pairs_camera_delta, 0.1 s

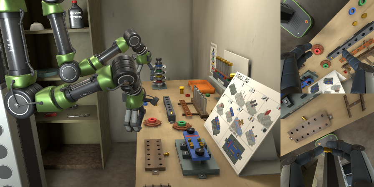R -11 126 911, 5 96 29, -36 29 -89, 11, tips 0 -17 129, 12 6 130, -12 17 131. L 26 -74 1373, 6 96 29, 75 -23 62, 78, tips 0 48 146, 12 -47 147, -12 -47 147. Base. Camera 531, -4 -96 -29

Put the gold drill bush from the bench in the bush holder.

R: position x=+12 y=+4 z=+1 rotation rx=+0.0 ry=-0.2 rz=+0.7 grip=-11 thumb thumb_x=+0 thumb_y=+2 thumb_z=-1 index index_x=+0 index_y=+0 index_z=+0 middle middle_x=+0 middle_y=-3 middle_z=-1 | L: position x=+13 y=+4 z=+2 rotation rx=+0.0 ry=-0.2 rz=+0.7 grip=+1 thumb thumb_x=+0 thumb_y=+0 thumb_z=+0 middle middle_x=+0 middle_y=+0 middle_z=+0 | base forward=+2 left=+0 turn_left=+0.0
